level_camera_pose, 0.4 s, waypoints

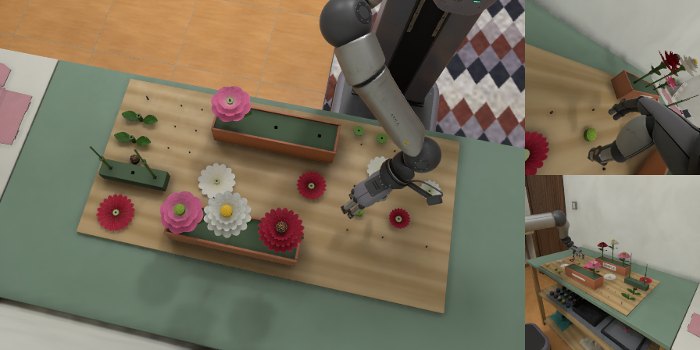R 213 1013 272, 0 100 0, -90 0 -43, 60, tips 12 3 105, 20 75 105, 5 75 105, -9 34 55. Base. Camera 1859, -1 95 32, 100 1 0
R553753318500600500410500457060t500500500i500500500m500500500r500500500 B500500500

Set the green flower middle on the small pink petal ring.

R553758318500600500410500457041t500511500i500494500m500491500
